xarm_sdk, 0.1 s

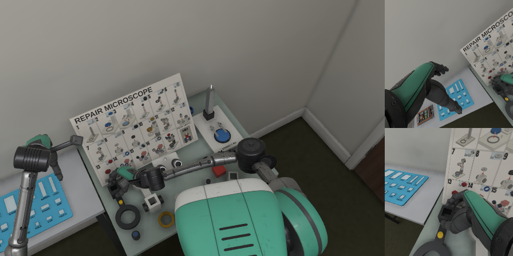R 520 171 35, -1 57 -82, 100 2 -1, 34, tips 15 22 124, 24 71 125, 6 71 125, -9 40 60, -21 40 54. L 540 296 341, 0 0 -100, -100 0 0, 96, tips 15 12 123, 21 -106 124, 4 -106 125, -13 -107 122, -28 -104 102. Base. Camera -44 184 1229, 47 -27 -84, -48 -88 2
right.set_servo_cartesian([520.3, 171.2, 34.6, -179.6, -35.1, 90.6])
right.set_gripper_position(301)
right.move_thumb(15.0, 22.1, 124.2)
right.move_index(23.6, 71.0, 125.4)
right.move_middle(6.2, 71.4, 124.9)
right.move_ring(-9.4, 39.9, 60.4)
right.move_little(-21.2, 39.9, 54.5)
left.set_servo_cartesian([540.2, 296.0, 340.9, 180.0, 0.0, -90.0])
left.set_gripper_position(850)
left.move_thumb(15.1, 12.0, 123.1)
left.move_index(21.1, -105.7, 124.2)
left.move_middle(4.0, -106.2, 125.3)
left.move_ring(-12.5, -106.9, 121.5)
left.move_little(-28.1, -104.4, 102.2)
base.move(0.0, 0.0, 0.0)

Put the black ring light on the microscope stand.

right.set_servo_cartesian([520.6, 171.3, 36.2, -179.5, -35.0, 90.6])
right.set_gripper_position(171)
right.move_thumb(18.1, 52.6, 114.2)
right.move_index(21.8, 54.3, 121.2)
right.move_middle(5.6, 56.7, 120.0)
right.move_ring(-9.4, 39.9, 57.4)
right.move_little(-21.2, 40.9, 52.5)
left.set_servo_cartesian([540.2, 295.9, 340.9, 180.0, 0.0, -90.0])
